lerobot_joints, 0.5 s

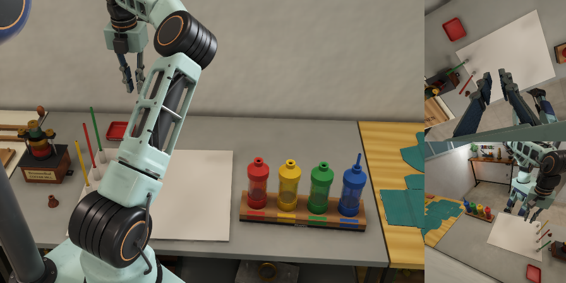R joints -8 53 71 75 -50 83 48, 441 408 336, 3 1 -100, 45 -89 0, 19. Torso joints 424. Base. Camera -258 -501 1058, 57 52 -64, 65 -76 -3
{"j1.pos": -8.3, "j2.pos": 52.8, "j3.pos": 70.7, "j4.pos": 74.9, "j5.pos": -50.3, "j6.pos": 83.5, "j7.pos": 48.2, "grip.pos": 14, "t1.pos": 423.7, "forward.pos": 0.0, "left.pos": 0.0, "turn_left.pos": 0.0}

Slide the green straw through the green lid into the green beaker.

{"j1.pos": -29.4, "j2.pos": 61.7, "j3.pos": 66.3, "j4.pos": 55.4, "j5.pos": -53.8, "j6.pos": 88.6, "j7.pos": 48.1, "grip.pos": 14, "t1.pos": 423.7, "forward.pos": 0.0, "left.pos": 0.0, "turn_left.pos": 0.0}
